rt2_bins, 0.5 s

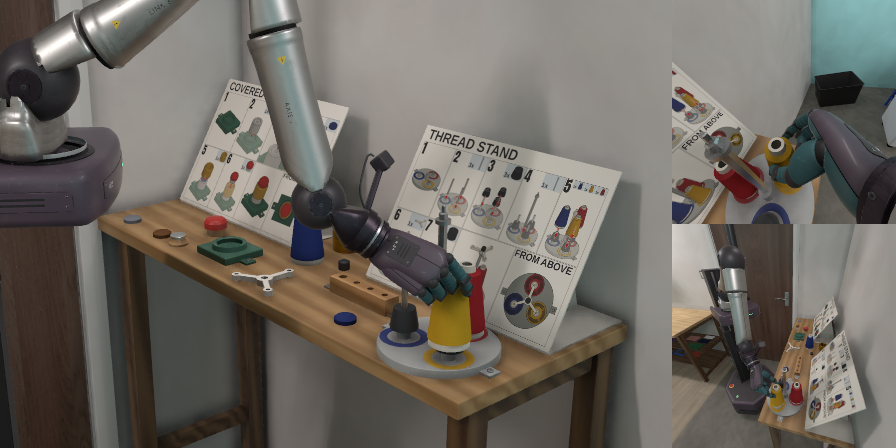R 638 -84 133, 54 46 -71, 64 -77 -1, 28, tips 15 16 124, 15 73 126, 7 45 62, -10 42 56, -22 42 51. Base. Camera 359 -1384 674, 8 94 -32, 100 -9 0

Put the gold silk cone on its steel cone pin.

0 128 128 117 128 128 128 222 128 128 128 128 128 128 128 128 128 128 128 128 128 128 128 128 128 128
